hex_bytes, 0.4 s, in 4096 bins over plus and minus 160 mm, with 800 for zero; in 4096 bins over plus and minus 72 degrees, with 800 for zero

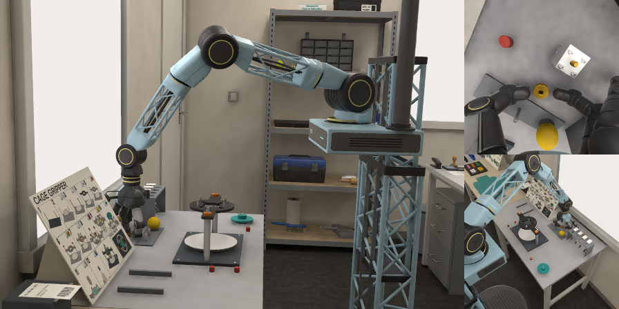R -331 567 1786, -1 100 0, -53 0 85, 39, tips 0 -32 157, 30 125 157, 0 30 160, -30 121 160. Base. Camera 574, 0 15 99, 100 -3 0

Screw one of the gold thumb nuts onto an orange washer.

7FA7FE82D800800800CD080083F7FE8008008008007BE8028007F080F800800800
